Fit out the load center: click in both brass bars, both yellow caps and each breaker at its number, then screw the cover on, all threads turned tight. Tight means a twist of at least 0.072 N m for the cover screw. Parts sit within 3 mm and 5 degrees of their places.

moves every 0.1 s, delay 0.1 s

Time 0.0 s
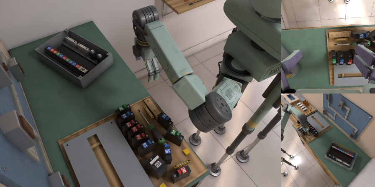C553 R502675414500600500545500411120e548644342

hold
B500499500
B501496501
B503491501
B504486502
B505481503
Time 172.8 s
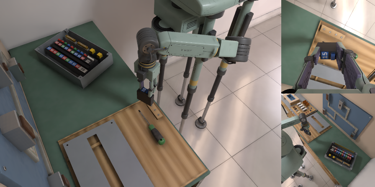C553 R499686403500600500585500447039e583650412

R456494537501485500500e456494468
R456496537501485501500e450498467
R456497536500485501500e445501467
R456498535500485501500e443495475
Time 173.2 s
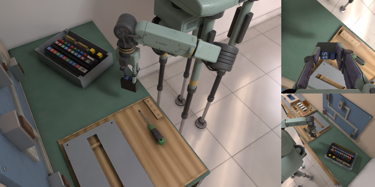C553 R483684416501600500593499463039e568648402

R455499537500485501500e440492481
R455500537501485501500e443485491
R456500536501485501500e441490493
R456499536500485501500e435499492
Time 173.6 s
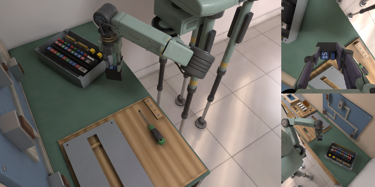C553 R465683431500600500599499484039e544644394

R456500536500485501500e430505494
R455500537500484500500e431504500
R456500536500485501500e436501508
R456500537500485501500e437503513
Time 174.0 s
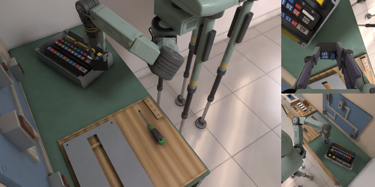C553 R447683446501600500600499505039e517644393

R455500536500485501500e442500518
R456500535500485501500e444503521
R456500536500485501500e448499526
R455500537500484501500e448503529
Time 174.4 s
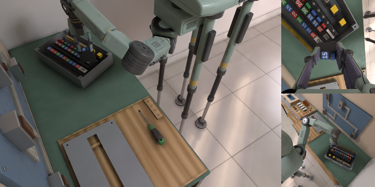C553 R429683461501600500597499526039e492644400

R455500536500485501500e452504531
R455501536500485501500e455502535
R455501536500485501500
R455500536500484501500
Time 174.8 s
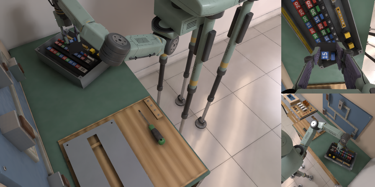C553 R411683476501600500589499546039e471645413

R454500536500484501500
R454500536500485501500
R455500535500485502500
R456501534500485502500
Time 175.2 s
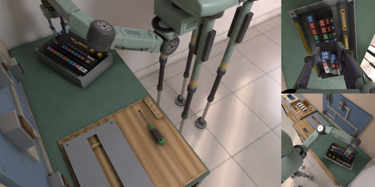C553 R393683492502600500577499564039e457644432

R459503532500486501500
R468508524500490501500
R480511514500494501500
R490508504500497501500
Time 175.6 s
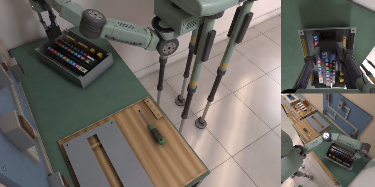C553 R378685505501600500564499577039e447647453

hold
hold
R500500499
R500502499
